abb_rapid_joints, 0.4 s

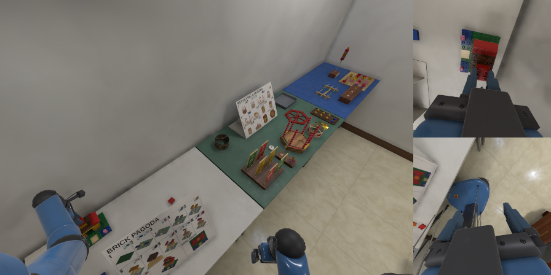R joints 2 -33 136 0 -103 0, 232 -221 252, 0 0 -100, -3 -100 0, 94. L joints 51 28 52 0 -79 82, 402 607 140, 0 0 -100, 74 68 0, 24. Torso joints 839. Base. Camera 110 1 1025, 68 0 -73, 0 -100 0
T_ROB_R: MoveAbsJ [2.1,-33.0,136.2,0.0,-103.0,-0.4], vmax, fine, tool0;
T_ROB_R: g_MoveTo 94.0;
T_ROB_L: MoveAbsJ [50.7,27.7,51.6,0.2,-79.3,81.9], vmax, fine, tool0;
T_ROB_L: g_MoveTo 24.4;
Set_torso [838.9];
Set_base [0.0,0.0,0.0];

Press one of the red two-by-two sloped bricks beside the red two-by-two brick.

T_ROB_R: MoveAbsJ [1.9,-33.0,136.1,-0.1,-103.0,-0.2], vmax, fine, tool0;
T_ROB_L: MoveAbsJ [50.5,27.7,51.5,0.0,-79.0,81.7], vmax, fine, tool0;
T_ROB_L: g_MoveTo 39.4;
